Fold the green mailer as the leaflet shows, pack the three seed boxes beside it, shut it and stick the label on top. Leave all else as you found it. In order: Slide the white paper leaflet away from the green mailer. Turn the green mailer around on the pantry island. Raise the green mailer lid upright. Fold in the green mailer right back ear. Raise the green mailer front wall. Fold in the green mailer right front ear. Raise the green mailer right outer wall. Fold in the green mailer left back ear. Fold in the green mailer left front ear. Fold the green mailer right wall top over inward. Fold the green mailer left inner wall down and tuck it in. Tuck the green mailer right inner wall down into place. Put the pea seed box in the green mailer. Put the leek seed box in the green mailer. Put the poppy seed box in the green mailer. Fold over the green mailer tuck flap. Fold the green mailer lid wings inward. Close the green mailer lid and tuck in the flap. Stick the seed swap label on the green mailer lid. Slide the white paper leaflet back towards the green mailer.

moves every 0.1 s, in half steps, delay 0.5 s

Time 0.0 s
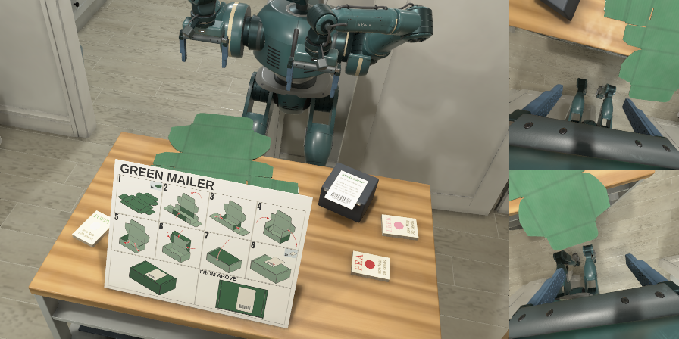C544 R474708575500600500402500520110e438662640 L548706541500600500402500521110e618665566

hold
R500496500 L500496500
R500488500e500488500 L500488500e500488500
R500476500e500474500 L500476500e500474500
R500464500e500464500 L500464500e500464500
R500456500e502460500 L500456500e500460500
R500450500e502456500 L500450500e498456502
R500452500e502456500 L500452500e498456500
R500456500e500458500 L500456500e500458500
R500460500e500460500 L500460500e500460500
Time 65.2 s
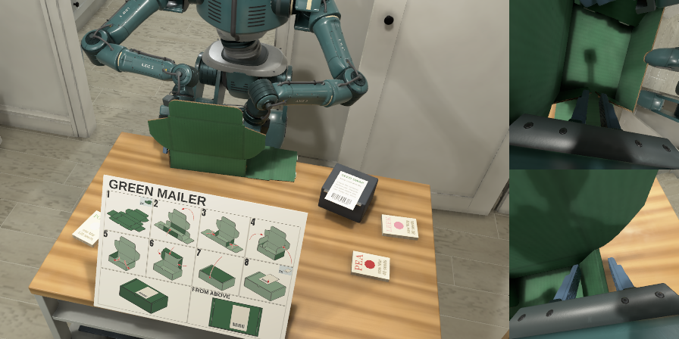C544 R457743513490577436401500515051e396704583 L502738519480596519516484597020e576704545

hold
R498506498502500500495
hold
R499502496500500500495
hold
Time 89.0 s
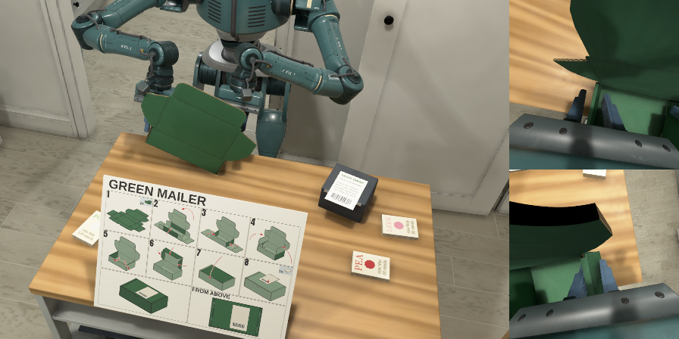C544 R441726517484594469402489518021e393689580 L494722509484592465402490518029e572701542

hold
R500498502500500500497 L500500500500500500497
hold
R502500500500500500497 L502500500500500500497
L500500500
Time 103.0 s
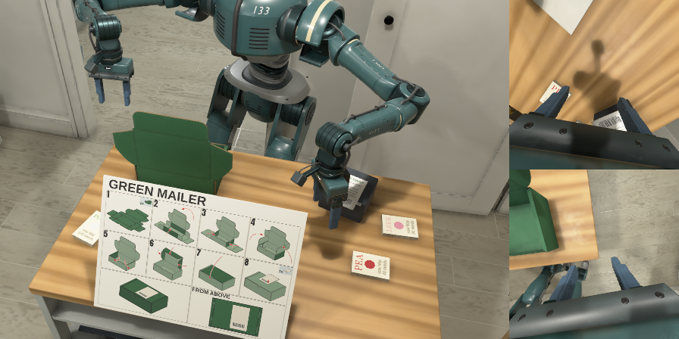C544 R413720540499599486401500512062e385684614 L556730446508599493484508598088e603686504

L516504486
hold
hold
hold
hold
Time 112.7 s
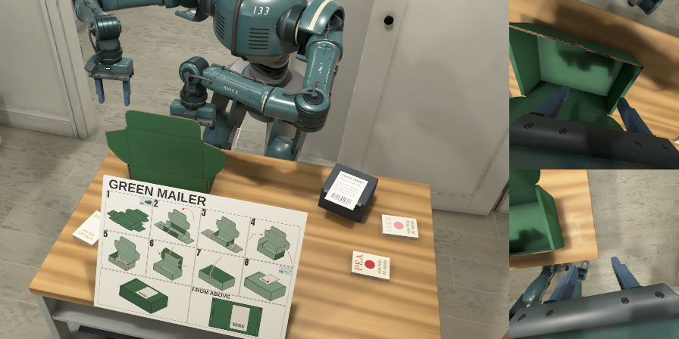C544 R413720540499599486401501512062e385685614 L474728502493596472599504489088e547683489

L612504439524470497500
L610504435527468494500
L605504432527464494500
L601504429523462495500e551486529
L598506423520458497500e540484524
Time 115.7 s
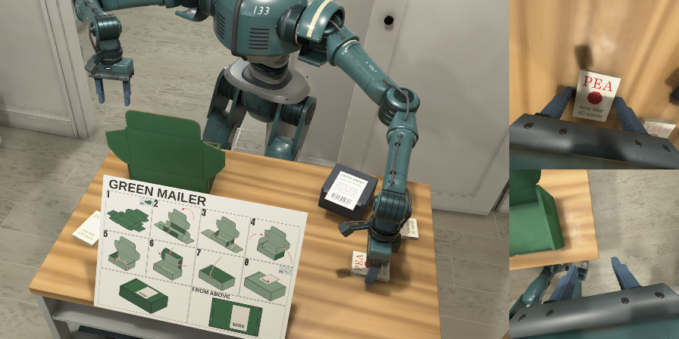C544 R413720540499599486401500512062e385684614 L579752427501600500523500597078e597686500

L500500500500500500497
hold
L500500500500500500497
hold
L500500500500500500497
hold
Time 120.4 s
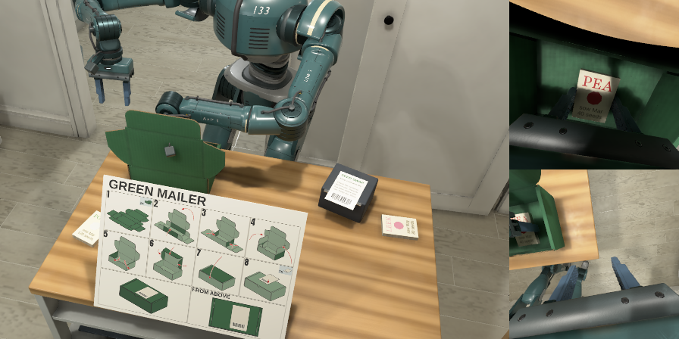C544 R413720540499599486401500512062e385684614 L456751507501600500402501521063e531696496

hold
L500504500
hold
L500500500
L500462500
L502416500
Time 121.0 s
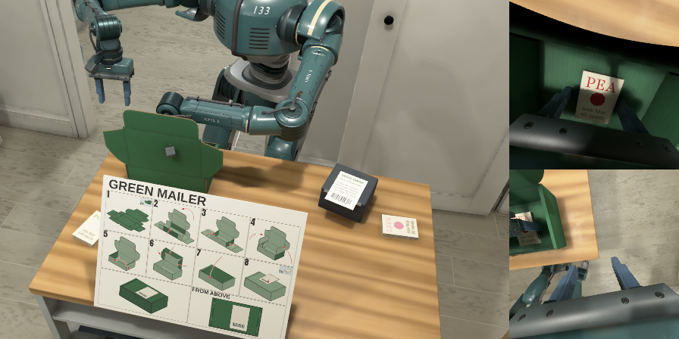C544 R413720540499599486401500512062e385684614 L456751507500600500402500521087e531696496

L514396498500494500500
L533404493500488500500e528456482
L566440484503480510500e579474472
L597474474507470519500e631504473
L617494469509464519500e653516484
L619498468509464517500
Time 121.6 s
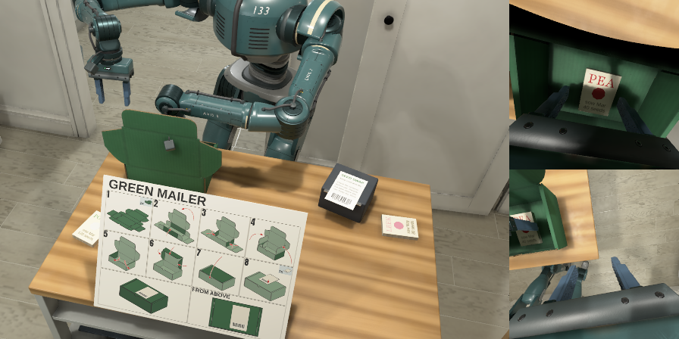C544 R413720540499599486401500512062e385684614 L457740507501600500402501520088e532690494

L618498467510464513500
L618498465509462509500
L620500464508460503500
L620498464508462501500
L620498464510464499500
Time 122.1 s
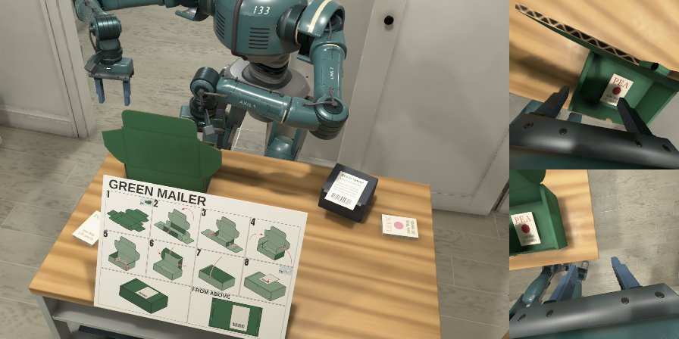C544 R413720540499599486401501512062e385685614 L480728500488599503401488495088e564689490

L620498462510462497500
L620498462507462493500
L622498462507464491500
L622498462509464491500
L622498462508464489500
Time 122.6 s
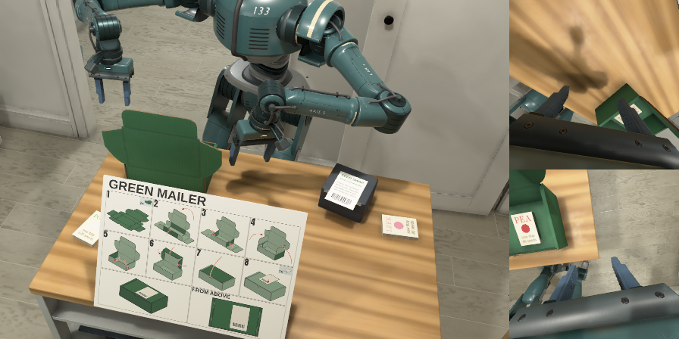C544 R413720540499599486401501512062e385685614 L512728491480598505410484459088e600685501

L621498460506464487500
L620500460506464487500
L621504460504464485500
L623508460502464486500
L621514458498464486500
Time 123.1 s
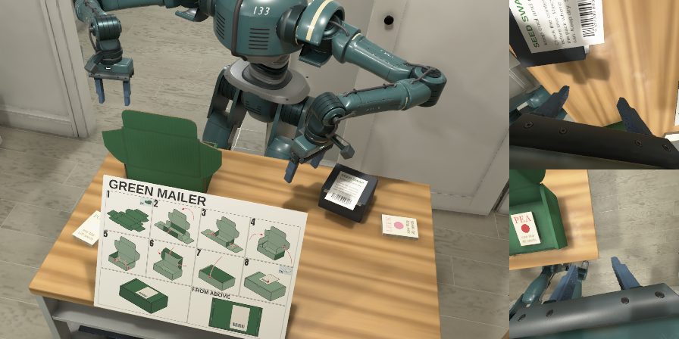C544 R413720540499599486401501512062e385685614 L542727481483598506427492432088e616678515

L619522456496464486500
L615530457492464489500e511496517
L609534458488464490500
L569522474491476493500
L523510491
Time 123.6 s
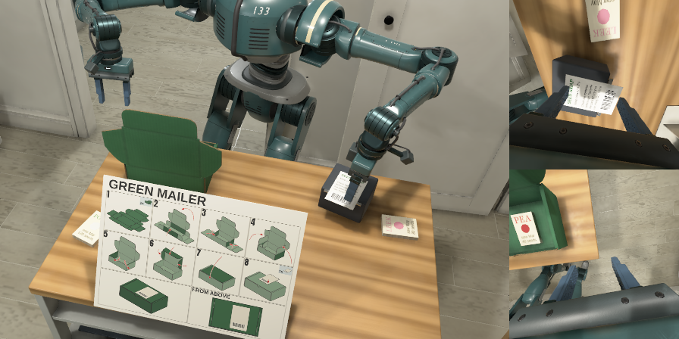C544 R413720540499599486401501512062e385685614 L579728468494600507458503409088e625671528

hold
hold
hold
hold
hold
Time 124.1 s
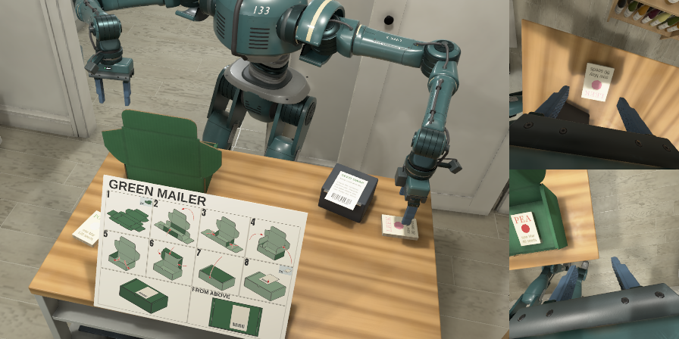C544 R413720540499599486401500512062e385684614 L604735459501600500485500401088e627670530

hold
L498500500
hold
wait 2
L501530496500498500490
L501560494
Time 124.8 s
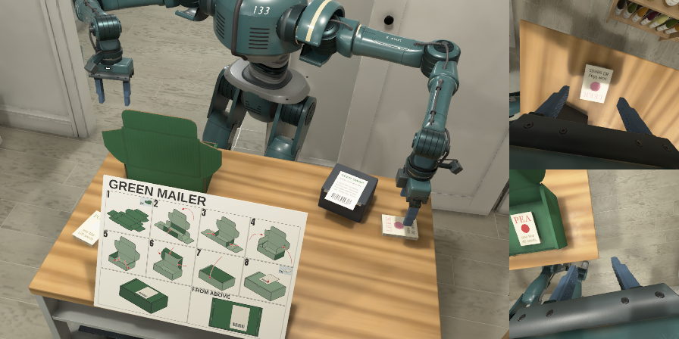C544 R413720540499599486401500512062e385684614 L604735459501600500485500401088e627670530

L501566496
L502554498
L500542498
L500534500
L500518500
hold
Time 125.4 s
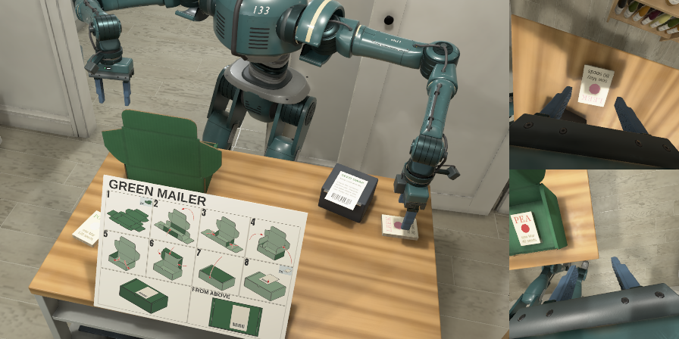C544 R413720540499599486401500512062e385684614 L604744458501600500485500401078e625671528

hold
hold
hold
L502500500
hold
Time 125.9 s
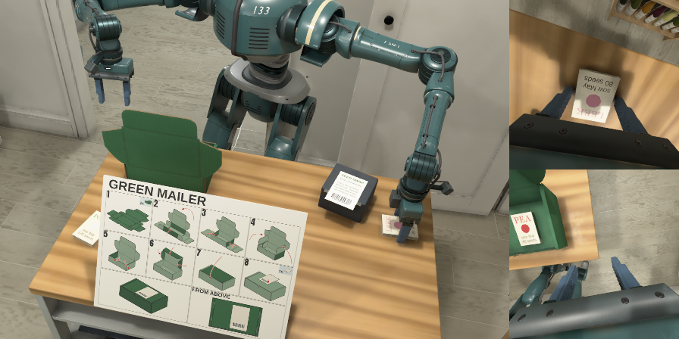C544 R413720540499599486401500512062e385684614 L604753458501600500486500401078e625673526

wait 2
L500500500500500500497
L500500500500500500496
L500500500500500500497
hold
L500500500500500500497
hold
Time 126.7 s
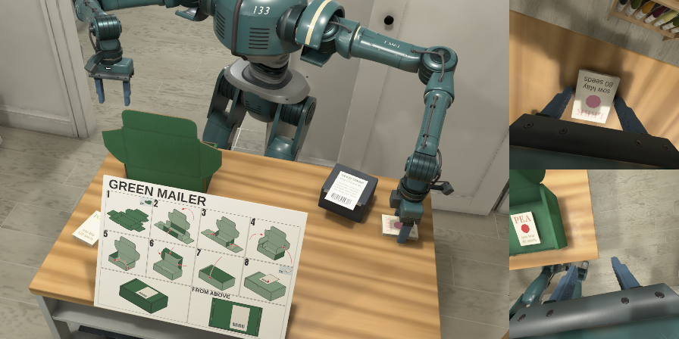C544 R413720540499599486401500512062e385684614 L604753458501600500485500401075e625673526

L500500500500500500497
hold
L500500500500500500497
hold
L500500500500500500497
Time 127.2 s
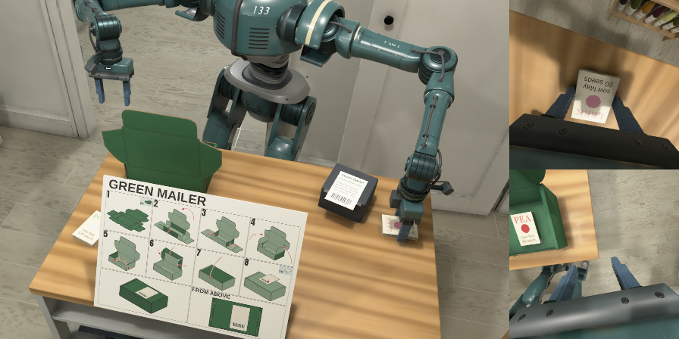C544 R413720540499599486401500512062e385684614 L604753458501600500485500401069e625673526

hold
L500478500
L498442502
L485414506504510501500
L460402514513524504500
L432412522517534508500
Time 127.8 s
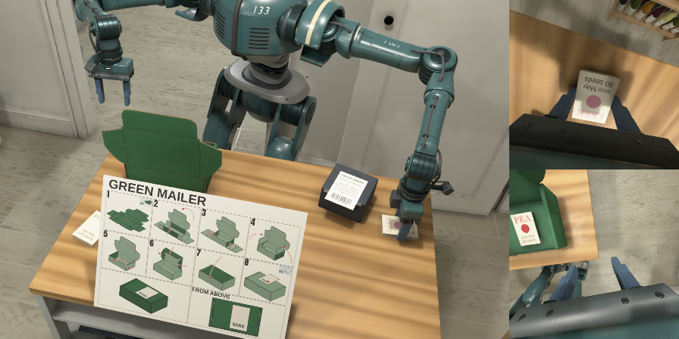C544 R413720540499599486401500512062e385684614 L604753458501600500485500401063e625673526

L411430529514538512500
L396450535508538515500
L389470541502536516500
L387486541499532518500
L385496541497532519500
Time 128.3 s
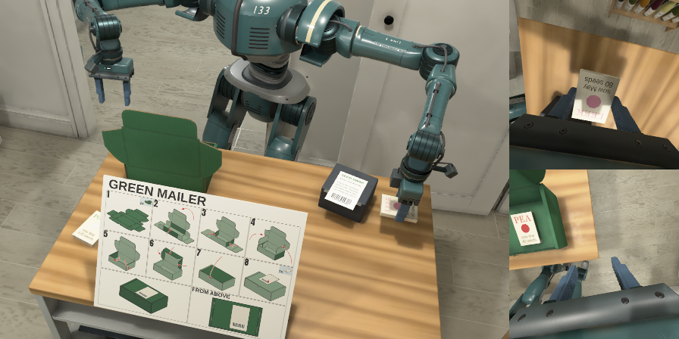C544 R413720540499599486401500512062e385684614 L596731461499600507470506405063e625672527

L383502543497536519500
L385504545497540519500
L385504545497544519500
L387502545498546514500
L389502543497546510500e451524444
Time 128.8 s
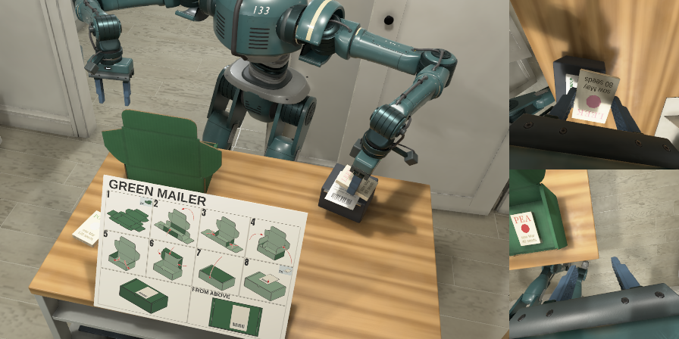C544 R413720540499599486401500512062e385684614 L566723472487599511439501420063e622673523

L389502541495546509500
L388502539493544505500
L388504537490542499500
L388506535487538496500
L388506533487534494500
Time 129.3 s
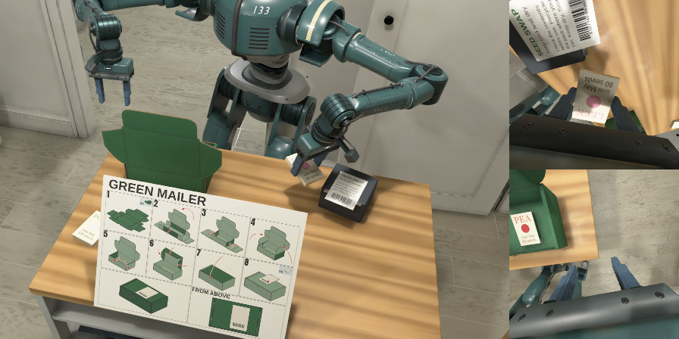C544 R413720540499599486401500512062e385684614 L534724484479596516413488452063e613680511

L388508533486532490500
L387508531484528488500e359500464
L389508530484526486500
L389508530484526484500
L385508529486522488500
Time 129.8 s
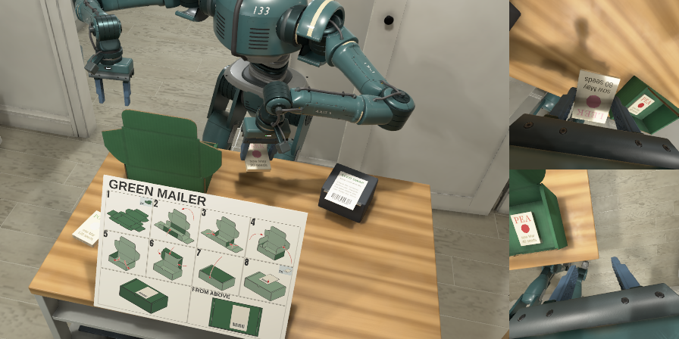C544 R413720540499599486401500512062e385685614 L504725495486598513401487490063e586687494

L378506526493514495500
L390518520498508500500
L415542514500506502500
L449564510500504502500
L478576503e491528509
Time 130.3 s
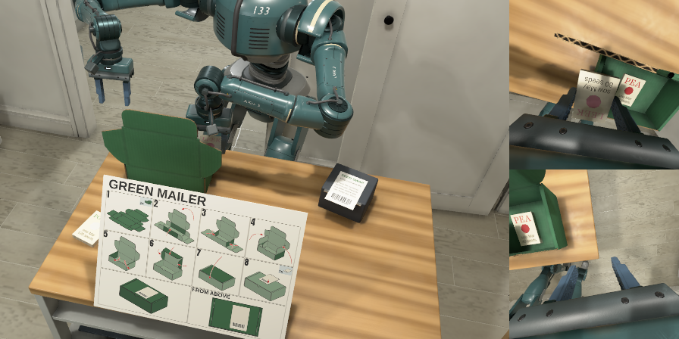C544 R413720540499599486401500512062e385684614 L473727503501600500401501515063e546686490

L496574501
L502560498
L502538500
L502516500
L502506500
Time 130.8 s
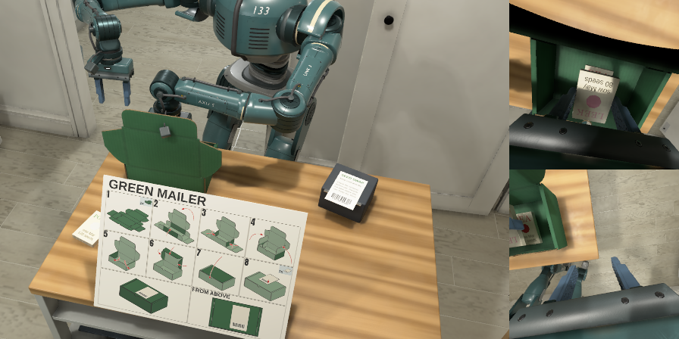C544 R413720540499599486401500512062e385685614 L454740507502600499402502520063e528690496

hold
hold
R507502531 L502506500500500498518
R514502565 L502498500
R518502580 L500454500
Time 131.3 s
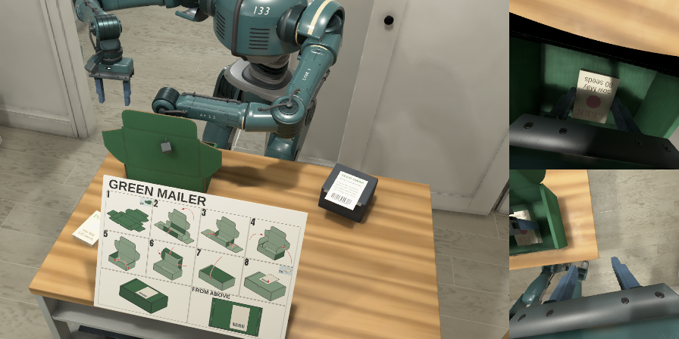C544 R413720540499599486401500512062e385685614 L454748507501600499402501520063e529694496

R517502572 L504406499
R511502545 L531400487494506503500
L565418472489514506500
R502500500 L597446458483520507500e606466466
L614468451479524507500
L622480448477526507500
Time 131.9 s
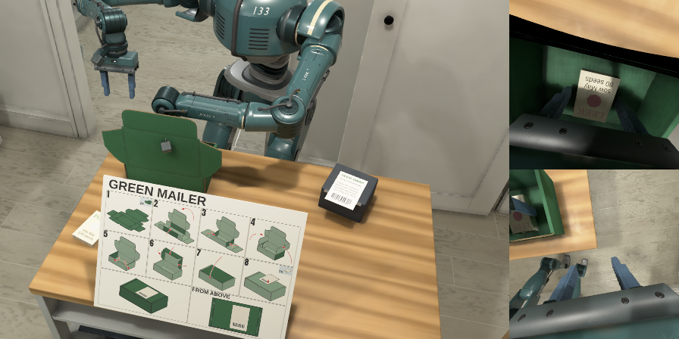C544 R416721553498599486401500512062e383684628 L454742507501600499402501520081e528690495

L624482448477526507500
L624482448477526507500
L616484453479524507500
L571490473486514504500
hold
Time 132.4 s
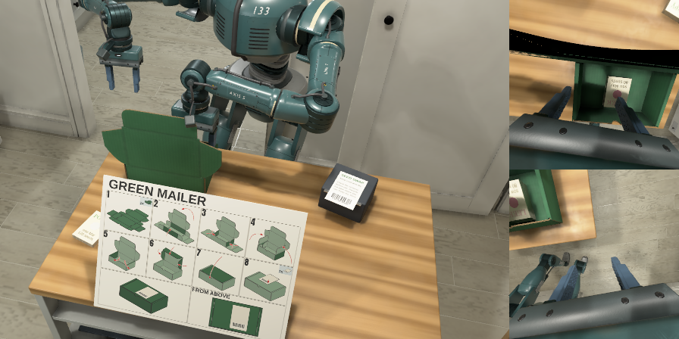C544 R417721557499599486401500512062e384684629 L476725497493599485407499536081e557682489

L498500498
hold
hold
hold
B500499503
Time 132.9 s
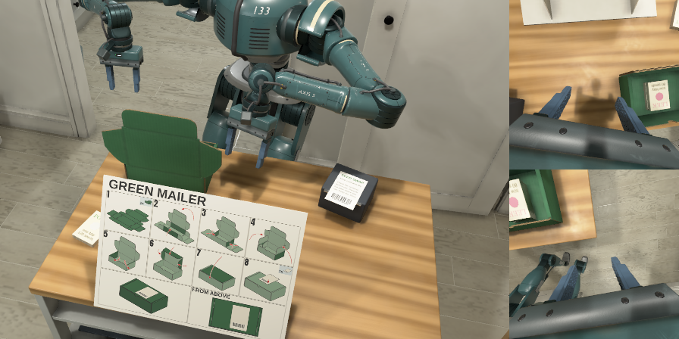C544 R417721557498599486401500512062e383684629 L503721486482594470415501553081e587681494

B500497511
B500495523
B500493536
B500490547
B501488556
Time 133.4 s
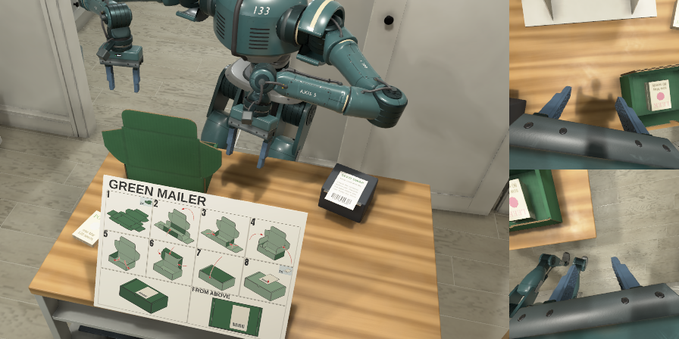C544 R417721557499599486401500512062e383684629 L502721486483594470415501553081e586681494

B501487564
B501486570
B501485573
B502484576
B502484576
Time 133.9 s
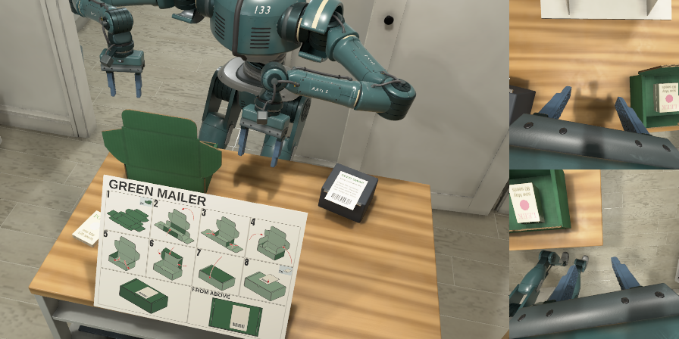C544 R420721547500599486400500500062e378684611 L514721487487594469409501542081e598681508

B501484574
B501486568
B501487563
B501489555
B500491545
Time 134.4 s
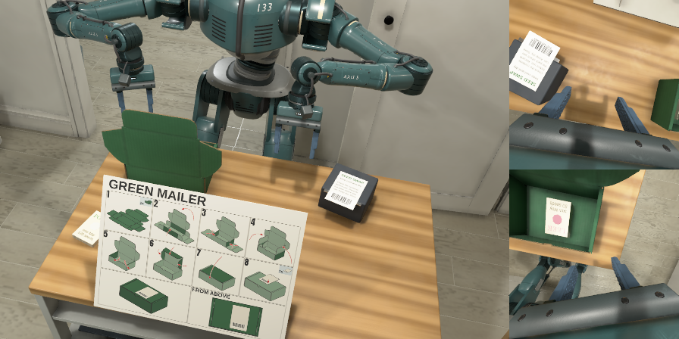C544 R433721526504599487404500473062e374684576 L539721494496594466401501515081e615681538

B500493534
B500495522
B500498510
hold
hold
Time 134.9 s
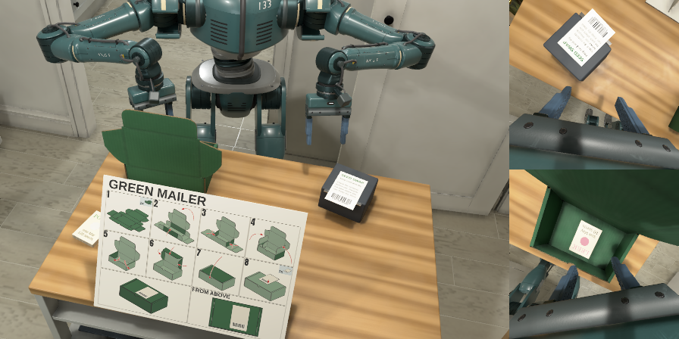C544 R448721511507599488413500450062e379684548 L559721506504594466400501491081e622681565

hold
L500500500
hold
hold
R445500500505512495526
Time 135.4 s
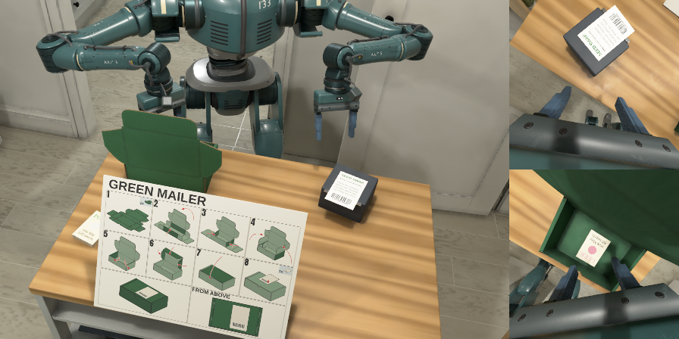C544 R452721509508599488416500446062e380684543 L563721510506594466401501486081e622681570

R391500498509522493500
R368500495511522492500
R372502493512520496500
R373504486512518502500
R372506480513518504500
R376510468511522506500
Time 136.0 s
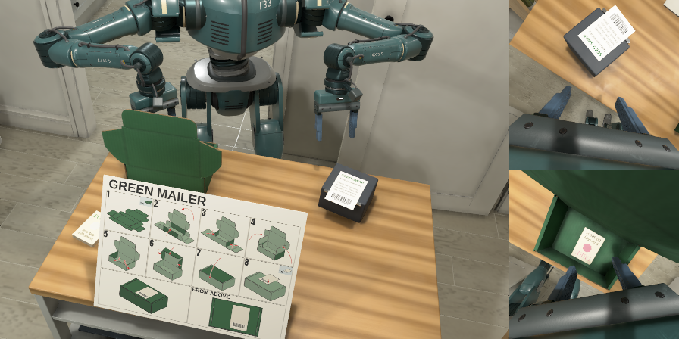C544 R441721508510599491412505453074e373682553 L563721510506594467401501486081e622681570

R388514450507524509500
R417520419502530512500
R454526394498536512500
R497530381496542511500e545526405
R529530379493548509500
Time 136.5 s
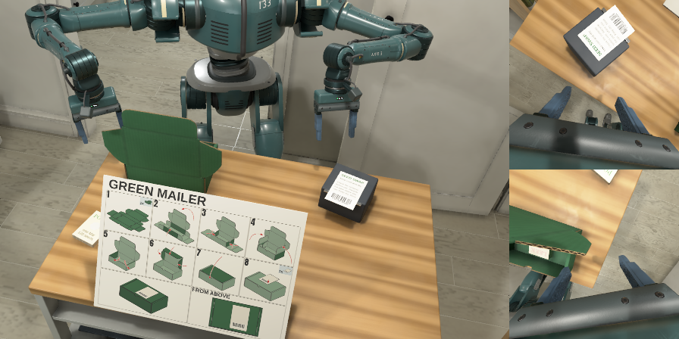C544 R406722504509600500405509471088e366677569 L563721510506594466401501486081e622681570

R549528382495550507500
R561530390499552504500
R564530396500554502500
R563530404502554500500
R545520437502538500500
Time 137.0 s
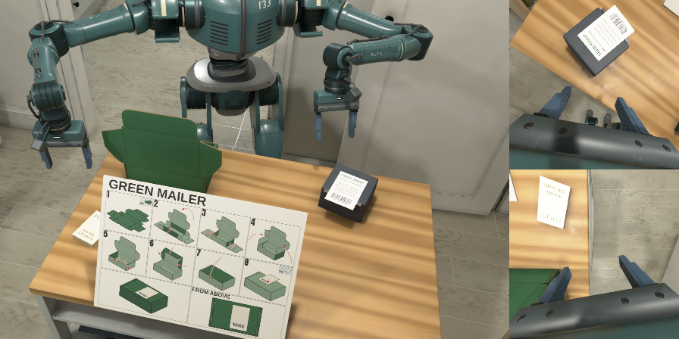C544 R396729476501600498400501507088e376683549 L563721510506594466401501486081e622681570

hold
R505498495
hold
R504500497
hold
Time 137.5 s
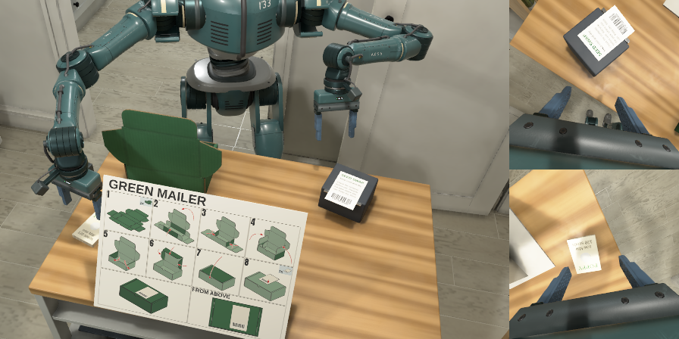C544 R410737452501600501413500550088e400687525 L563721510506594467401501486081e622681570

R504514499500500500490
R510550501
R514574500500498500500
R508568499
R504544499
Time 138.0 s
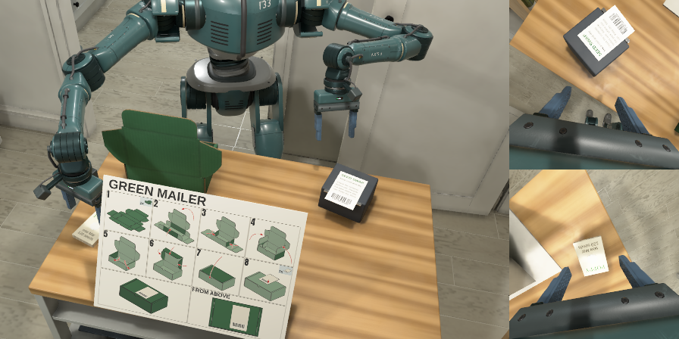C544 R411736451500600500414500551088e400687525 L563721510506594467401501486081e622681570

R502520500
hold
hold
R498500500500500500497
hold
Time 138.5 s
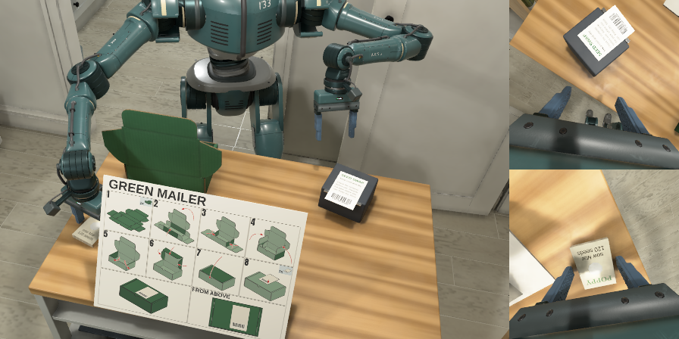C544 R413751451501600501413500550078e403693525 L563721510506594467401501486081e622681570

R500500500500500502497
hold
R500500500500500500497
hold
R500500500500500500497
hold
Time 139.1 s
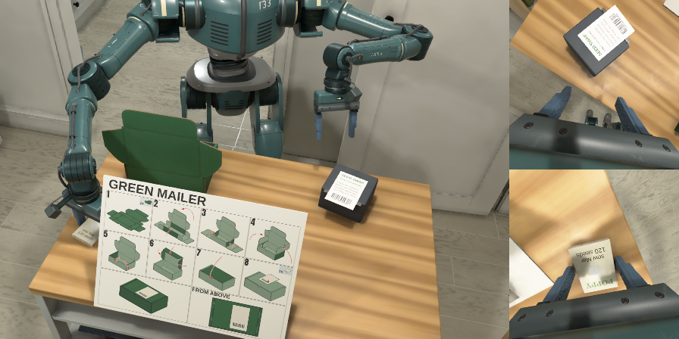C544 R413751451501600500413500550072e403693525 L563721510506594467401501486081e622681570

R500500500500500500497
hold
R500500500500500500497
hold
R500488500
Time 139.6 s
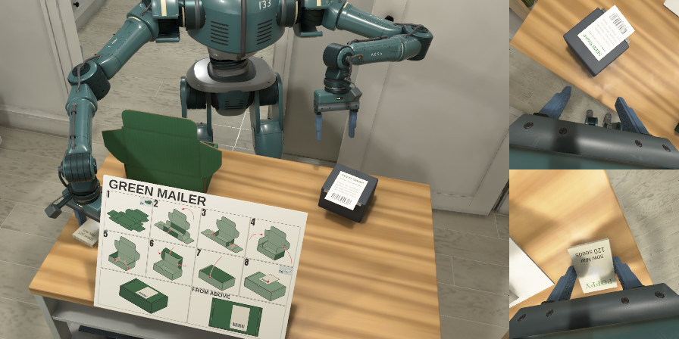C544 R413751451500600500413500550066e403693525 L563721510506594466401501486081e622681570

R500454500e490474501
R492426511499498504500
R467426537494494517500
R446436558492488525500
R442440575493482521500
R448444584496476515500
